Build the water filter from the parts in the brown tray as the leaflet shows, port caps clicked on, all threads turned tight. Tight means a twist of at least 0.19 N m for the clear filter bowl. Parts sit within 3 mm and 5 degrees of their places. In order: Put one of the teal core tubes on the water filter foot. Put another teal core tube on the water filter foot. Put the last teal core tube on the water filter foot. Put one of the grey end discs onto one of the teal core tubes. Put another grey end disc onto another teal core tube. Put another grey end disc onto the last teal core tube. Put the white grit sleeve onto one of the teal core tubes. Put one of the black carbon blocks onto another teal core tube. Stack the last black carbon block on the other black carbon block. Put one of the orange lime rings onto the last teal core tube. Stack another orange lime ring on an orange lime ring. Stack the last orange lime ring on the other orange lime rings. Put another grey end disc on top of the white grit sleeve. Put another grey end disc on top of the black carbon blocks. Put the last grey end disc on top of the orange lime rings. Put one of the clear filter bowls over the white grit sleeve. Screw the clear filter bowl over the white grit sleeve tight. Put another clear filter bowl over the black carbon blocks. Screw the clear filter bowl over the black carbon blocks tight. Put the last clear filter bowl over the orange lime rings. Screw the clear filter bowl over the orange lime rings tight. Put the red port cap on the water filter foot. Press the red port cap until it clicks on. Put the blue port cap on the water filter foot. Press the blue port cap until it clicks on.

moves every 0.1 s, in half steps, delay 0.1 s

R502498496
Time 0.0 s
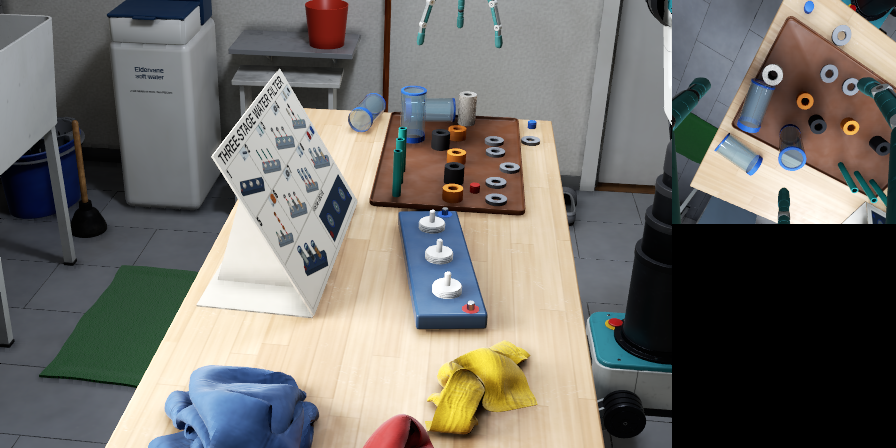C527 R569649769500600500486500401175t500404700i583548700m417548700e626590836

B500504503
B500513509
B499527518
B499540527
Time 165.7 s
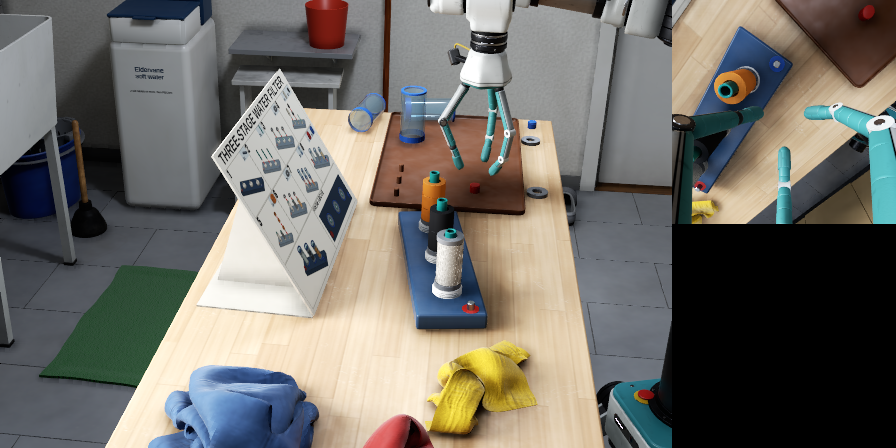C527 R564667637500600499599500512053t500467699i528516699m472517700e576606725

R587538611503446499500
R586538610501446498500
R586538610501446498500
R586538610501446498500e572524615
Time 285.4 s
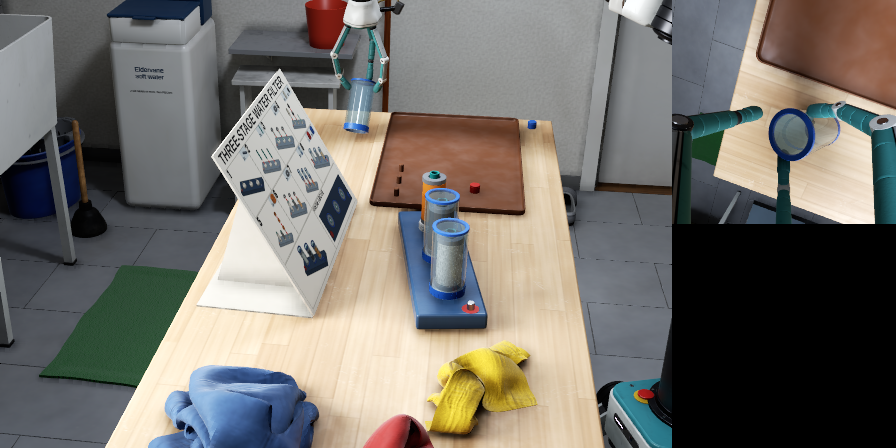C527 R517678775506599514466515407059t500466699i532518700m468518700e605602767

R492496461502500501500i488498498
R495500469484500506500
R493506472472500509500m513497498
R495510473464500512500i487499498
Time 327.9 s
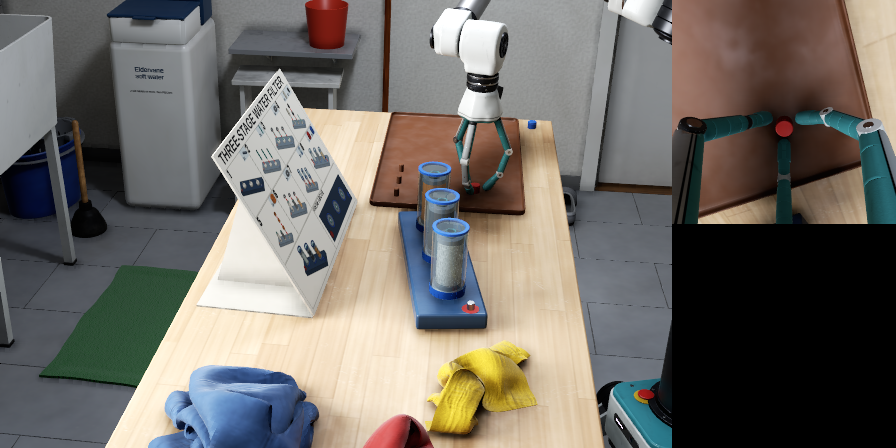C527 R569700685500600500549500413032t500478699i519511699m481511699e601601763

Rt500505500i496498500m503498500
Rt500505500i496498500m503498500
Rt500505500i496498500m503498500
Rt500505500i496498500m503498500
Rt500505500i496498500m503498500
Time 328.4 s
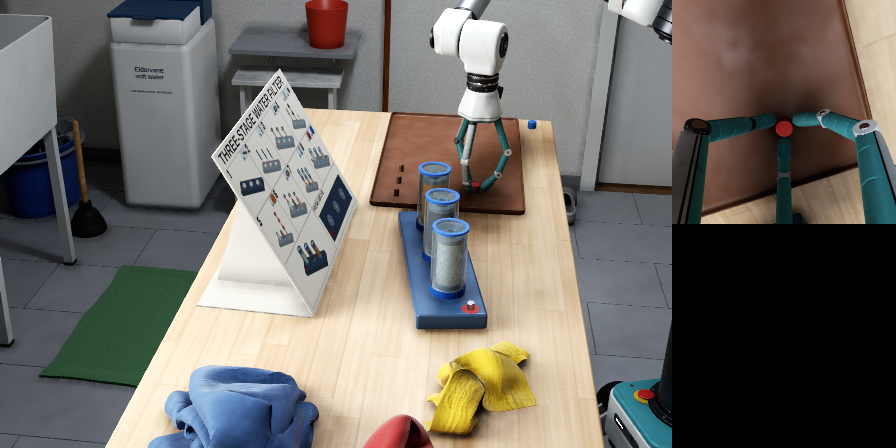C527 R569700685500600500549500413022t500484699i515509699m485509699e601601763

Rt500505500i496497500m503498500
Rt500502499i498498499m502499499
Rt500505498i493495497m507496497
hold
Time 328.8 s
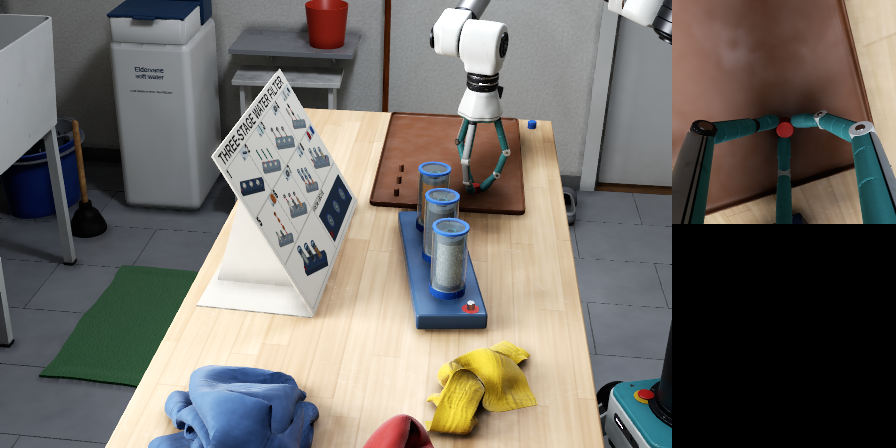C527 R569700685500600500549500413017t500487700i513508700m486508700e601601763

R503496499
R502482496m506497498
R502464496500498500500
R501440489502494501500
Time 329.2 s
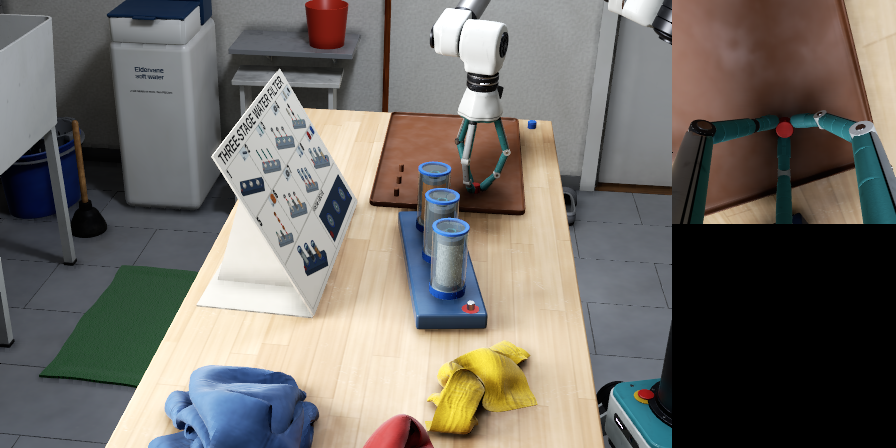C527 R569700685500600500549500413016t500487699i512508699m487508699e601601764

R500418480502486501500
R497400454500466500500
R493388430500442500500e476448456
R491394401500420500500e458444430
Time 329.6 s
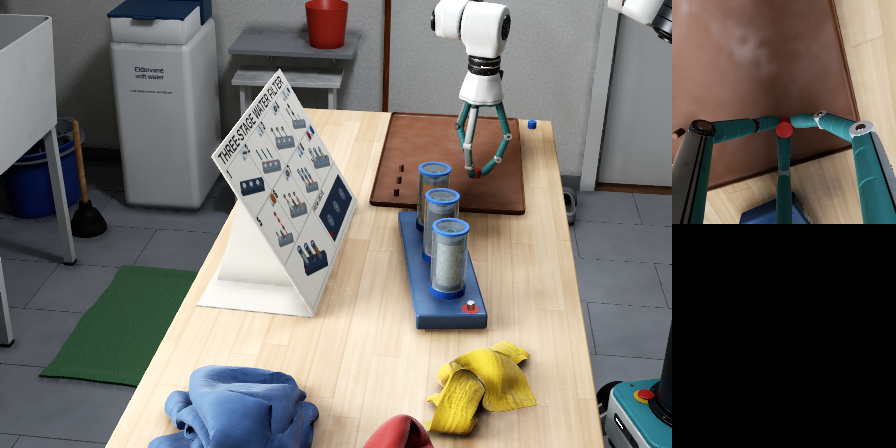C527 R569691683500600500552500415016t500487699i512508699m487508699e601597763

R488406380500404500500
R486424363500396500500
R485438356500392500500
R486452350500390500500
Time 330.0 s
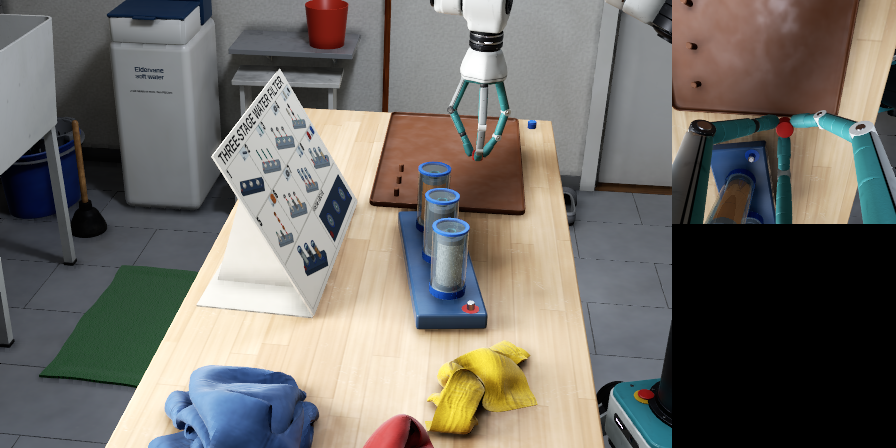C527 R566675666500600500586500449016t500487699i512508699m487508699e593589750

R485460347500390500500
R484468345500388500500e448494366
R485472343500388500500
R485474343497388501500
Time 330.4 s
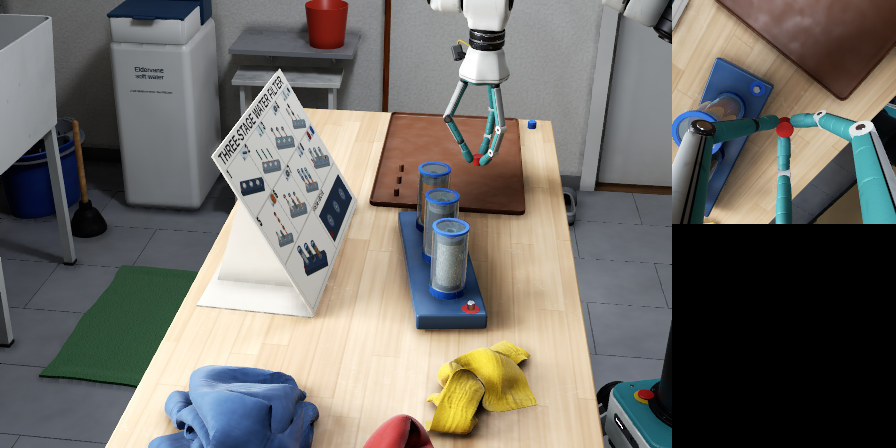C527 R563668644500600501600500504016t500487699i512508699m487508699e582586729

R485476343497390501500
R485476343497390501500
R485476343497390501500
R485476343499388502500
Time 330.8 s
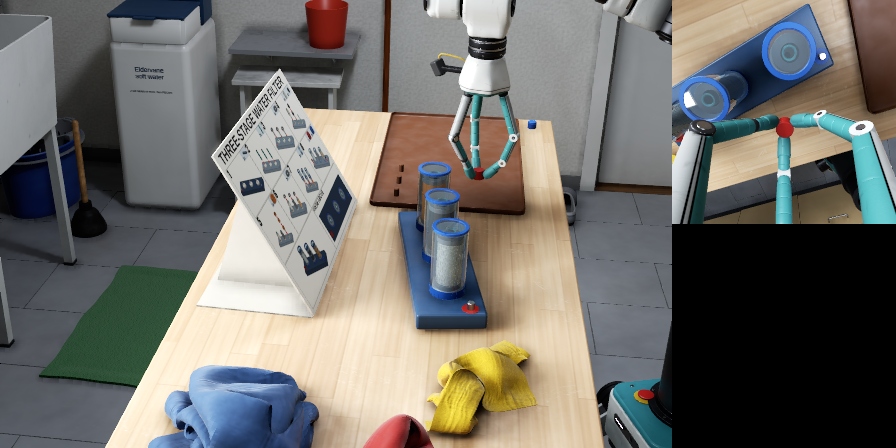C527 R559664620500600500581500559016t500487699i512508699m487508699e576587707

R485474343499388502500
R484474345499388502500
R484476345497390501500
R484482345497400501500
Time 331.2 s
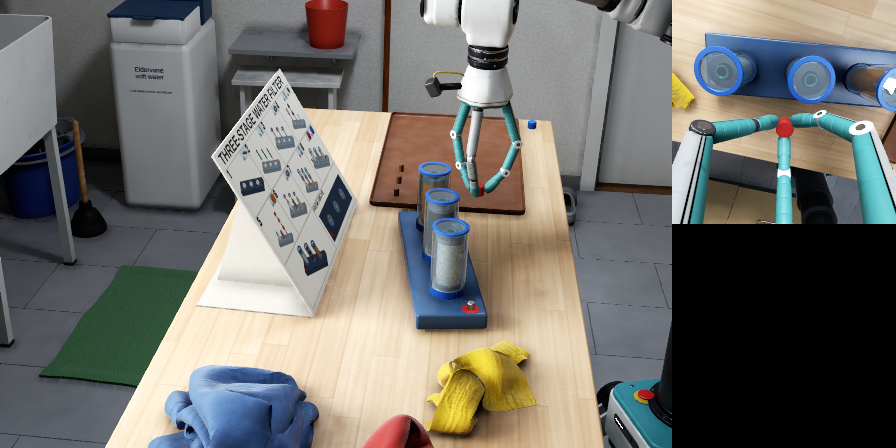C527 R556661596500600500534499594016t500487699i512508699m487508699e576590682

R485494347497412501500
R488528369499436502500
R492568399499458502500i493497497m505496498
R496604438499478502500
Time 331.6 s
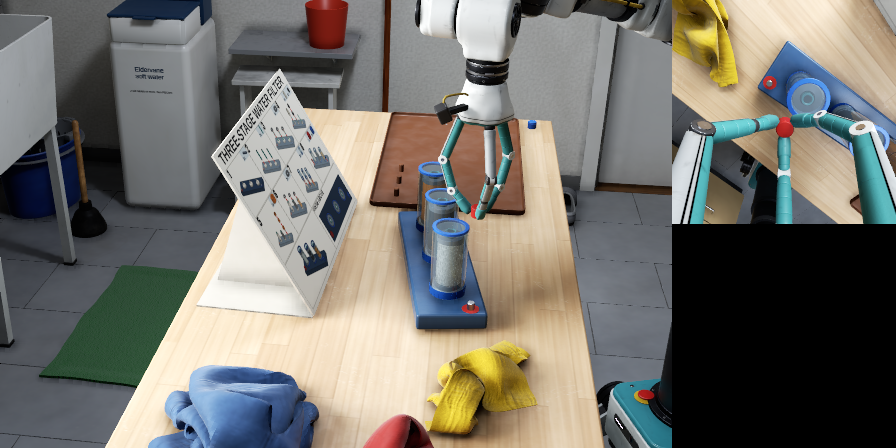C527 R552659575501600500490500599016t500487699i512508699m487508699e582595657

R496622470
R499618488
R501602498t500505498i495496498m506498498
R504576502
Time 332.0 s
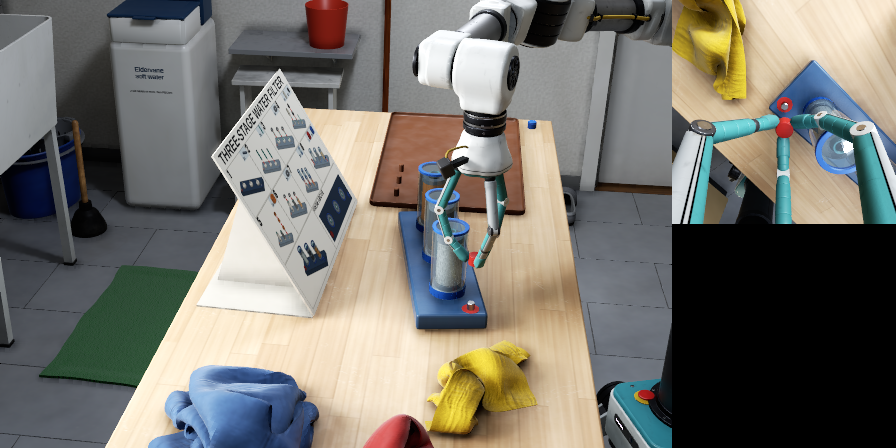C527 R551677565501600500476500597016t500487699i511508699m486507699e584605648

R504554502499500502500
R504532502
hold
hold
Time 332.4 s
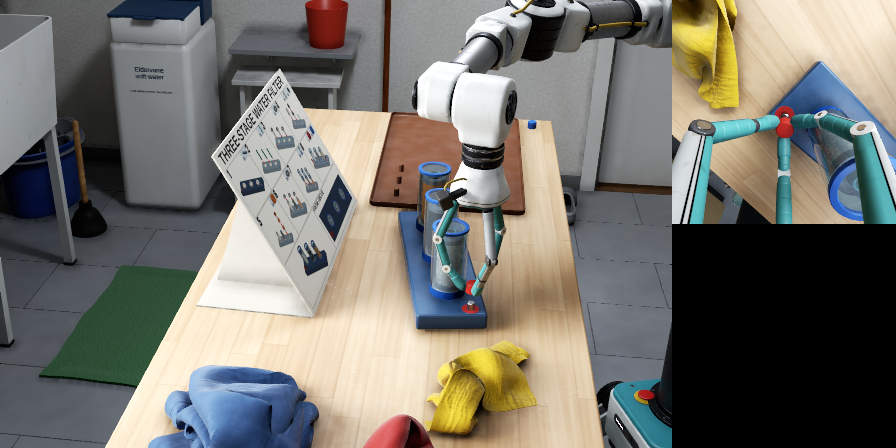C527 R551687565500600500476500597016t500487699i512508699m486508699e583610649

hold
hold
R503502499
R503506497
R503510497
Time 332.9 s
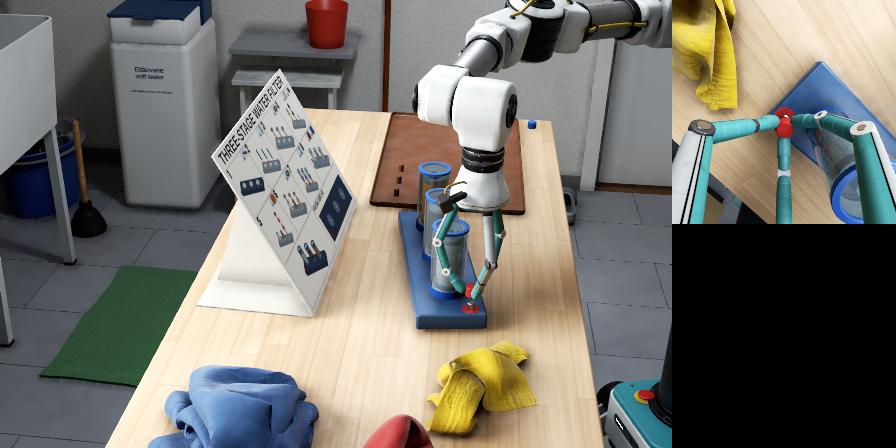C527 R551688565500600500476500597016t500487699i512508699m486508699e583610649

R503512497
R501512498
R501514498
R503514499
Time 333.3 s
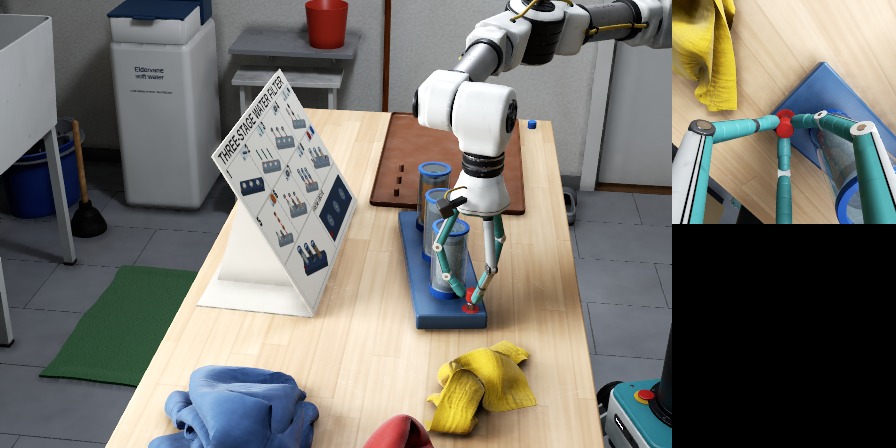C527 R551690565500600500476500597016t500487699i512508699m486508699e583612649

R503514499
R502514501
R502512501
R502510501
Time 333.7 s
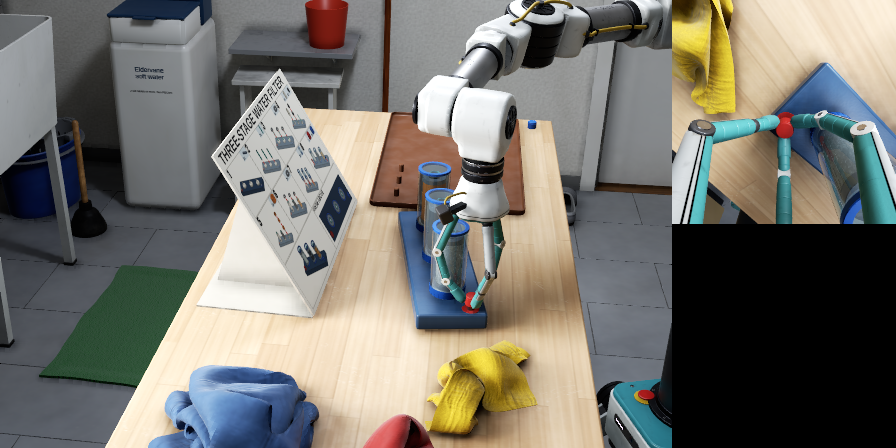C527 R551692565500600500476500597016t500488699i512508699m487508699e583613648

hold
Ri495495499m507497499
hold
hold
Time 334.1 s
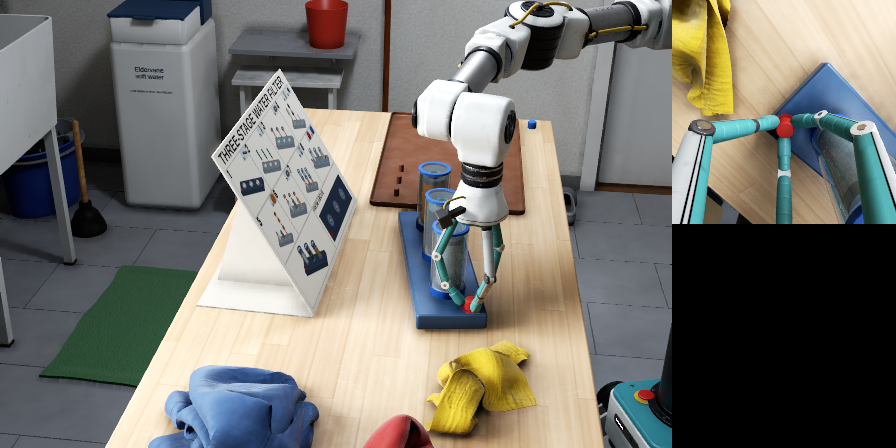C527 R551694565500600500476500597016t500488699i512508699m487508699e583614649

Ri493496498m506497498
hold
hold
hold
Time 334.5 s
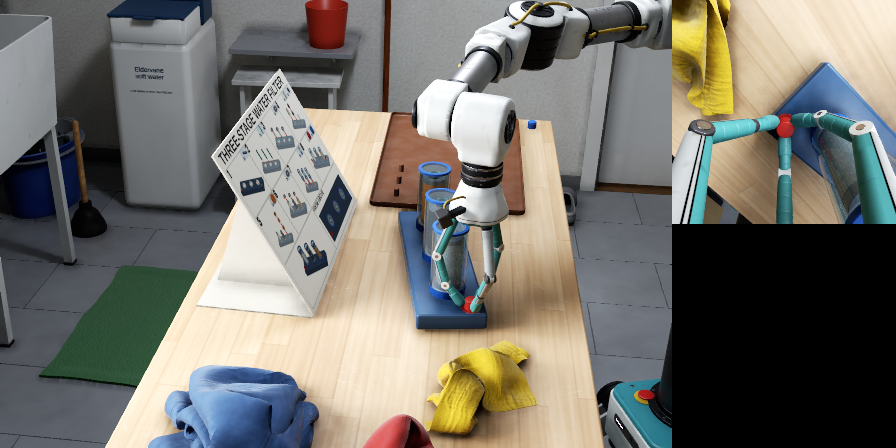C527 R551694565500600500476500597016t500488699i513508699m487508699e583614649

hold
R502500501
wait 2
R502498501t500502500i496498499m503498499
Rt500501500i500500501m500500501
R503496499t500499500i501501500m499501500
R503494499t500499500i502501500m499501500
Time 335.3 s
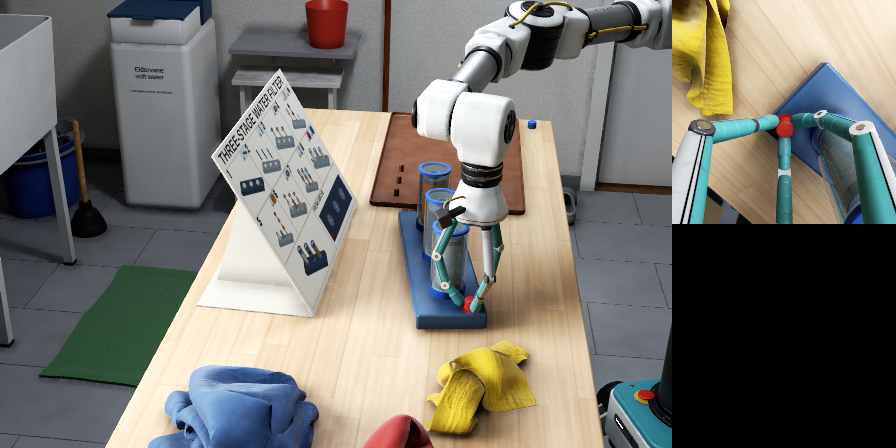C527 R551694565500600500476500597016t500487699i513508700m487508699e583614649

R503490499t500498499m498501499
R502484501t500497500i502501500m498501500
R503476503t500496500i502501500m498501500
R503470503t500496500
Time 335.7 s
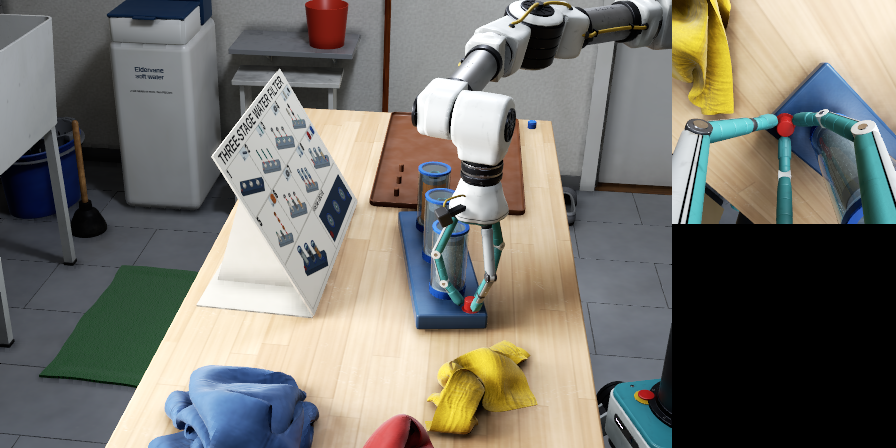C527 R551693565500600500476500597021t500484699i515509700m485510699e583613649

R503474503t500497500m499500500
Rm499500500
Ri501500500
hold
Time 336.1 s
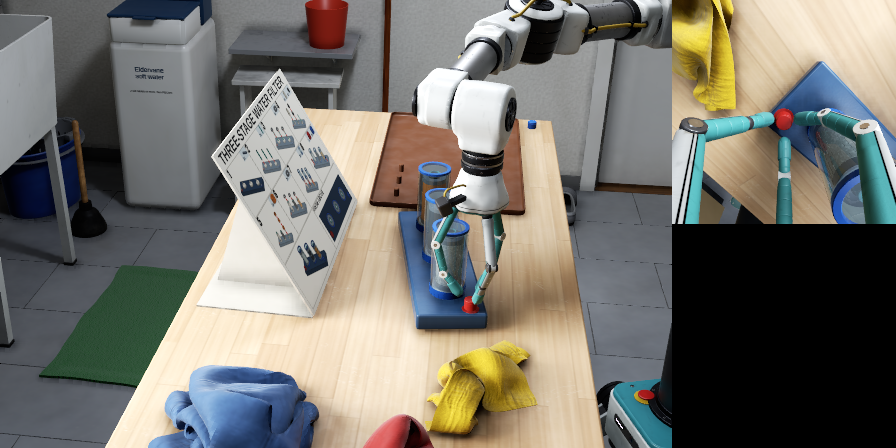C527 R551689565500600500476500597026t500480699i516510700m483510699e583611649

hold
Rt500504501i495497500m504497500
hold
Rt500504500i495497499m504497500
Rt500506500i495497500m504498500
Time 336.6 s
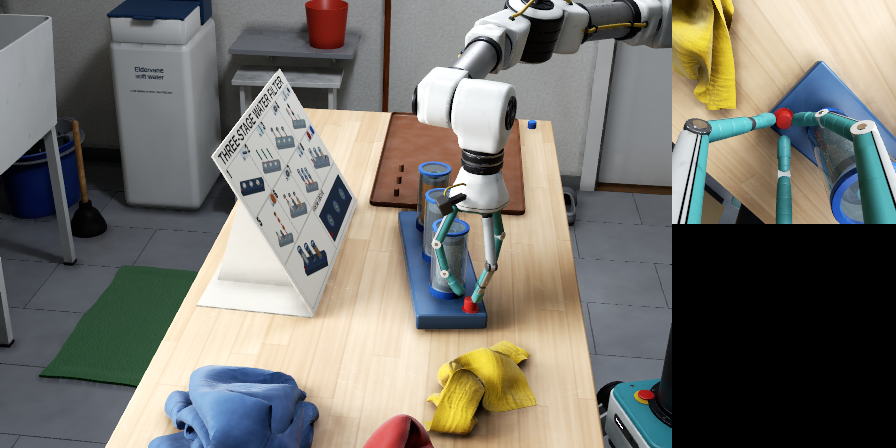C527 R551689565500600500476500597019t500483700i513508700m486508699e583611649

Rt500506500i495497500m504498500
Rt500505500m504498500
Rt500506500i495497500m504498500
Rt500506500i495497500m504498500
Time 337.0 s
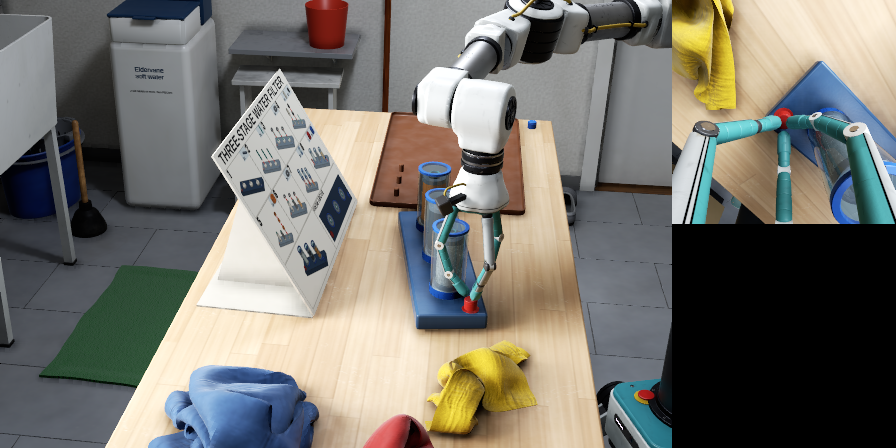C527 R551689565500600500476500597007t500490700i508505700m491505699e583611649

Rt500505500i495497500m504498500
Rt500504499m504497500
R503500499i496497498m503498499
R503504499502500501500t500507497i492495496m506496497
R503508499t500507498
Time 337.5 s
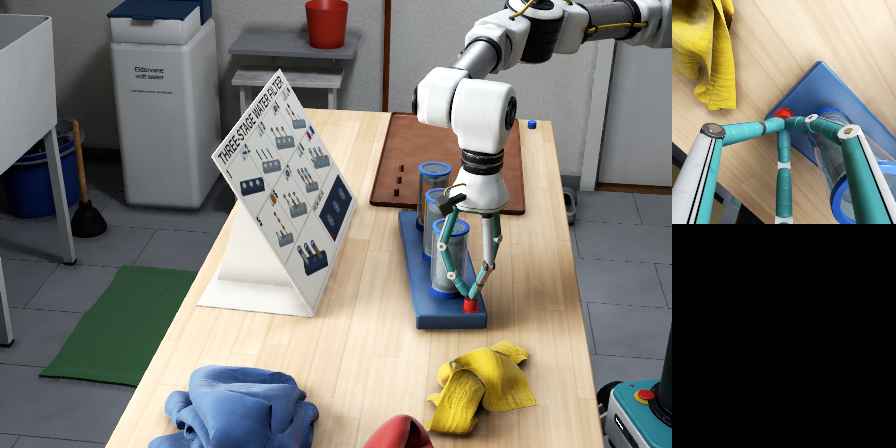C527 R551689565500600500476500597000t500495700i505503701m494504700e583611649

R503512499
Rt500506498
R502506501
Rt500509496i488492495m511494495
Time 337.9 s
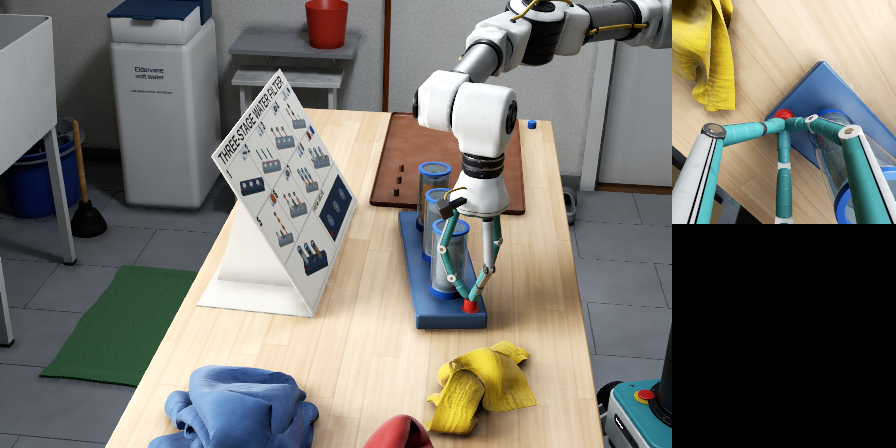C527 R551690565500600500476500597000t500496700i504503700m494503700e583612649

Rt500513495i484490493m515491493
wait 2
R503512499m514492494
R503518499
R502524501
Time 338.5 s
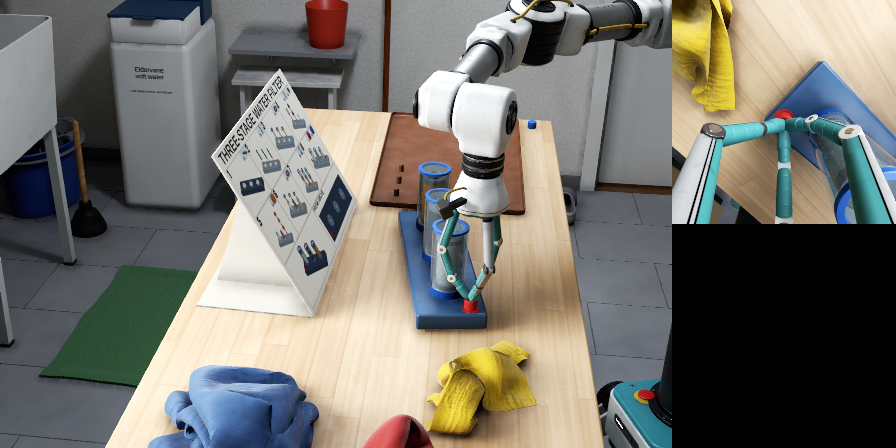C527 R551690565500600500476500597000t500496699i504503699m495503699e583612649

R502532501
R502538501
R502542501
R502544501
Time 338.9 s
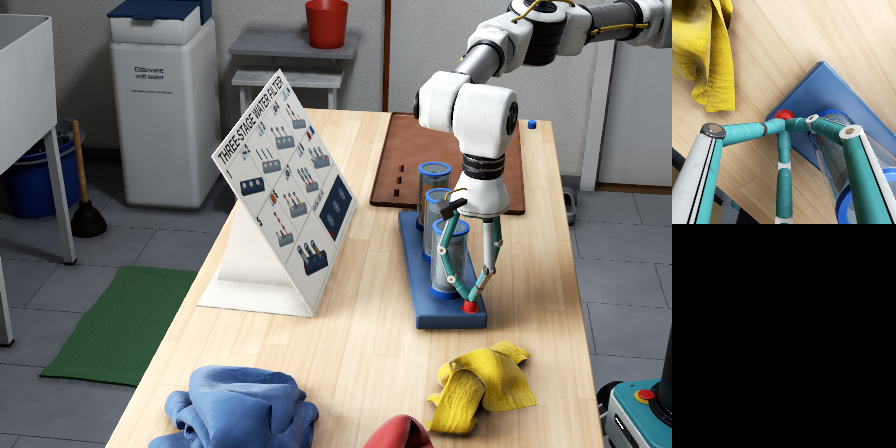C527 R551691565499600499476500597000t500496699i504504699m495503699e583612649

R502540501
R502522501
R502504501
R502502501
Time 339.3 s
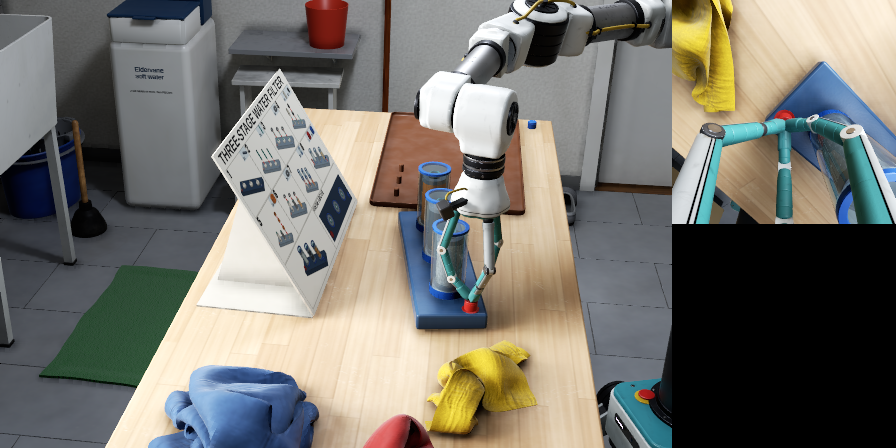C527 R551691565499600499476500597000t500497699i504504699m495504699e583613648

R502500501
hold
hold
hold
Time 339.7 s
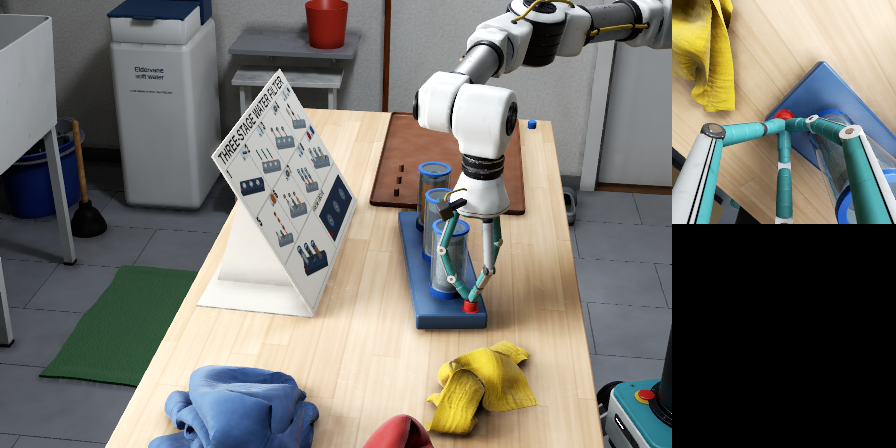C527 R551690565500600500476500597000t500496699i504504699m495503699e583612648

Rt500509496i487491494m512493495
R502498501t500498499i499498498m501499498
R502486501t500486500i511505500m490505500
R502470501t500483500i516508500m486508500
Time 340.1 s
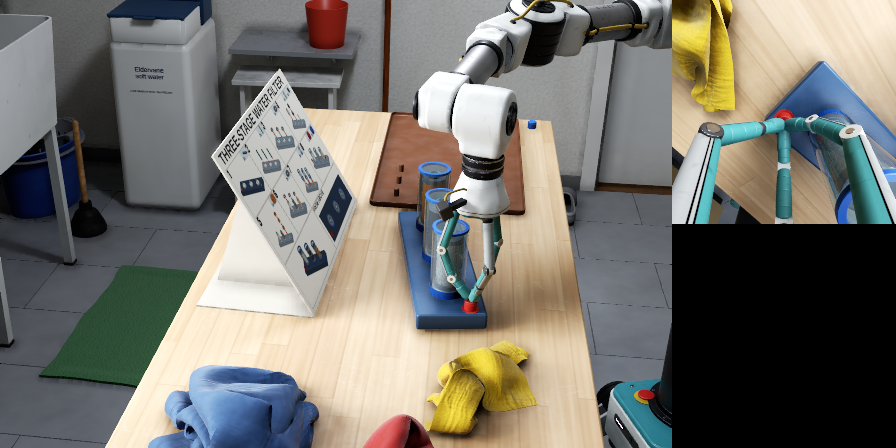C527 R551691565500600500476500597000t500494699i505503699m494503699e583612649

R502442501m488507501
R504416502
R504390500
R504370502
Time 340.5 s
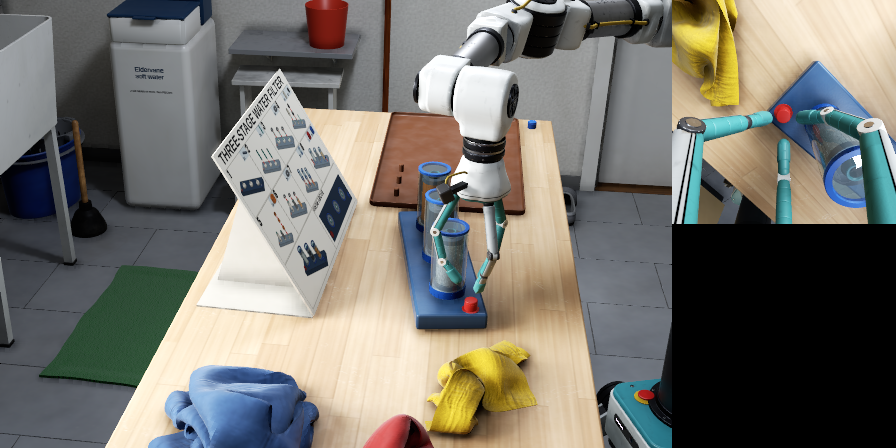C527 R551682565500600500476500597031t500478699i519511699m481511699e583608649

R509366519e508424512
R517378545e492426547
R526414582501504498500
R535452615501506498500
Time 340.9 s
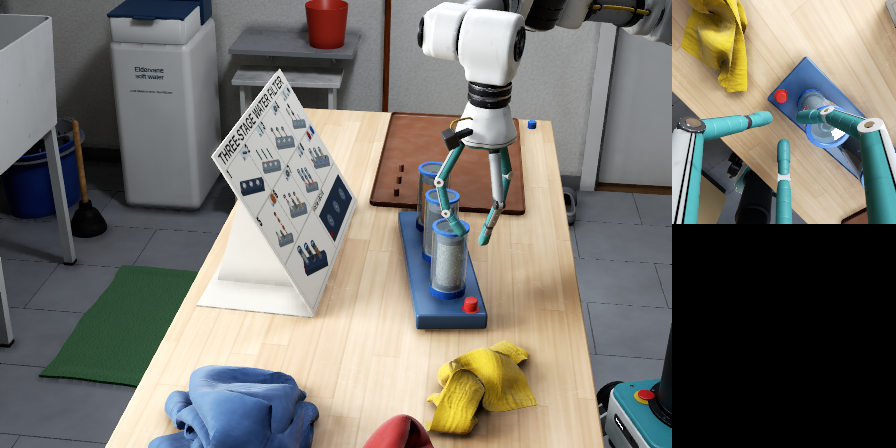C527 R552663569499600500476499597032t500478699i520511699m481511699e584597651

R540486638501510498500
R543504646501514498500
R544514648501516498500
R546518647501518498500
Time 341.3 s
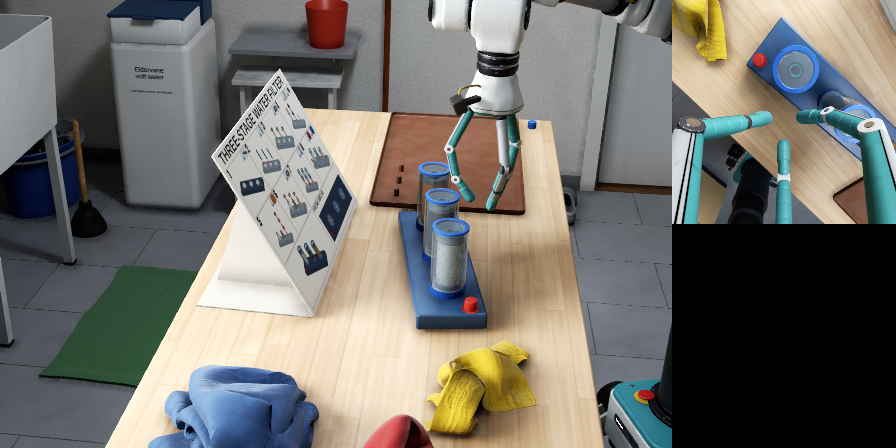C527 R558660589500600500482500598032t500478699i520511699m481511699e577591673

R546518647501520498500e485496652
R547518645501520498500
R547518645501522498500
R545518645501520498500
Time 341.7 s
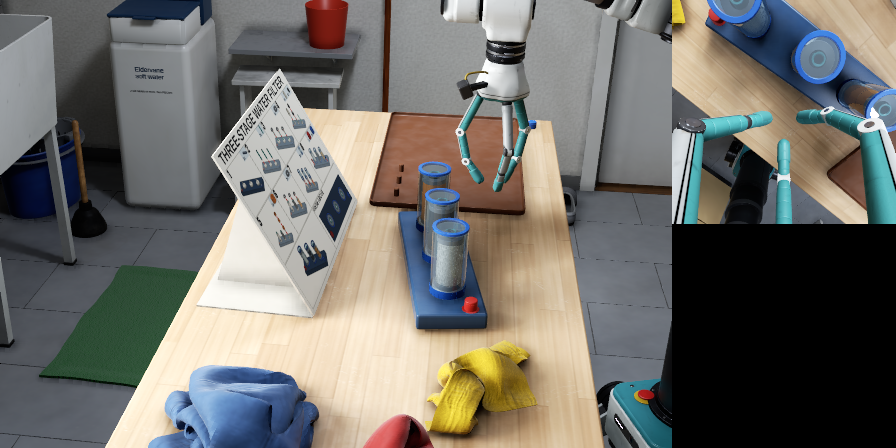C527 R565663611500600500492500600032t500478699i520511699m481511699e575590697

R543518646501522498500
R543518646503520499500
R545518646503520499500e538510646
R545518645503520499500
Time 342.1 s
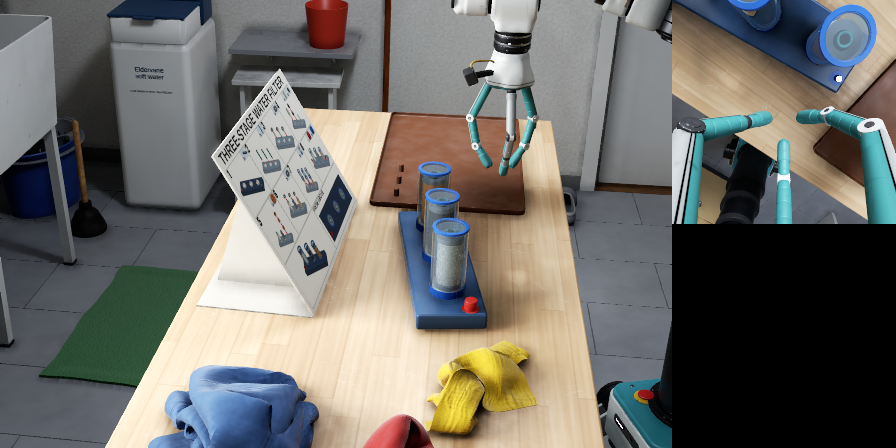C527 R572666634500600500503501600032t500478699i520511699m481511699e577591720

R545518645503522499500
R546518643501522498500
R545516645501522498500
R545518645501520498500
